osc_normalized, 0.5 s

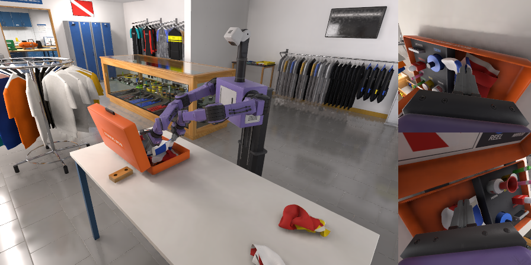R 641 -48 112, 36 -35 -87, 17 -89 43, 2. L 453 -121 113, 21 -41 -89, -25 85 -46, 2. Base. Camera 849 1185 776, -37 -83 -41, -92 40 2

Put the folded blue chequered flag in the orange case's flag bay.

[-0.090, 0.225, -0.143, 0.051, -0.018, 0.003, 0.96, -0.086, 0.226, -0.144, 0.032, 0.032, 0.002, 0.91, 0.000, 0.000, 0.000]
